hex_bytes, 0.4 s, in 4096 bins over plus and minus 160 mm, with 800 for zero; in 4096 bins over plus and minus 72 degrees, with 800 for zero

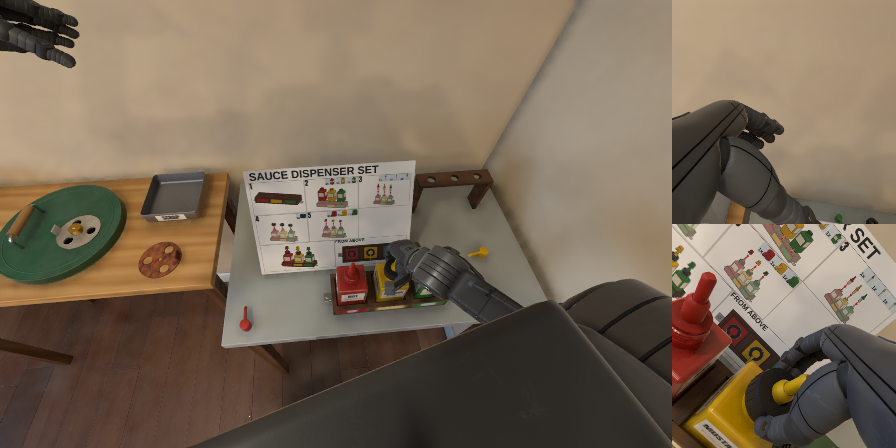R 136 613 291, -1 100 0, -21 0 98, 41, tips 13 12 104, 20 65 105, 5 65 105, -9 36 47, -18 35 42. L -308 157 358, 73 58 35, 44 -2 -90, 81, tips 13 10 103, 18 -89 104, 3 -89 105, -11 -90 102, -24 -88 86. Base. Head -20 56. Camera 768, 0 83 56, 100 0 0

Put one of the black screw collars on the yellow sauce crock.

8007FF8008067F869369E7FA78780D80985280980086480E8008008008008008007FE7FB800800800800000800800800800800800800800800800800800800800800800800800800800
